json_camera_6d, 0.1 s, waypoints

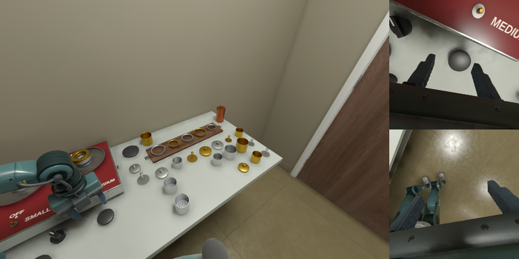R 433 27 268, 0 80 61, 99 7 -8, 110. L -327 250 489, -2 78 63, 71 -43 56, 64. Base. Camera 567, 0 -80 -60
{"right": {"position": [0.433, 0.027, 0.268], "rotation": [0.108, -0.602, 0.791, 0.994, 0.066, -0.085], "gripper": 0.110}, "left": {"position": [-0.327, 0.250, 0.489], "rotation": [-0.707, -0.456, 0.541, 0.707, -0.431, 0.561], "gripper": 0.064}, "base": [0.000, 0.000, 0.000]}

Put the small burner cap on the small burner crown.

{"right": {"position": [0.433, 0.027, 0.269], "rotation": [0.108, -0.602, 0.791, 0.994, 0.066, -0.085], "gripper": 0.110}, "left": {"position": [-0.311, 0.261, 0.498], "rotation": [-0.702, -0.466, 0.538, 0.712, -0.432, 0.554], "gripper": 0.064}, "base": [0.000, 0.000, 0.000]}
